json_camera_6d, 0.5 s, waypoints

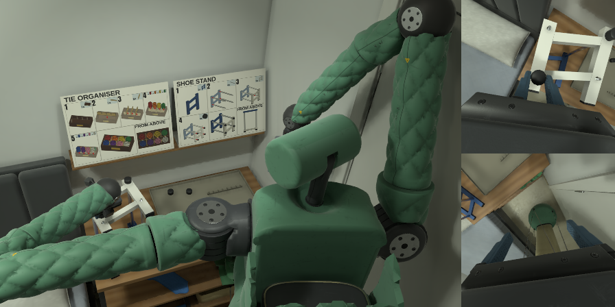R 192 50 1526, -7 77 64, 100 3 7, 110. L -465 216 1625, -32 45 83, 80 -34 50, 29. Base. Camera 1579, 7 -77 -64
{"right": {"position": [0.192, 0.050, 1.526], "rotation": [-0.036, -0.639, 0.768, 0.997, 0.027, 0.069], "gripper": 0.110}, "left": {"position": [-0.465, 0.216, 1.625], "rotation": [-0.509, -0.823, 0.251, 0.798, -0.343, 0.495], "gripper": 0.029}, "base": [0.000, 0.000, 0.000]}

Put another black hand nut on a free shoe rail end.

{"right": {"position": [0.192, 0.049, 1.526], "rotation": [-0.036, -0.638, 0.769, 0.997, 0.027, 0.069], "gripper": 0.110}, "left": {"position": [-0.464, 0.215, 1.627], "rotation": [-0.509, -0.823, 0.251, 0.798, -0.343, 0.495], "gripper": 0.000}, "base": [0.000, 0.000, 0.000]}
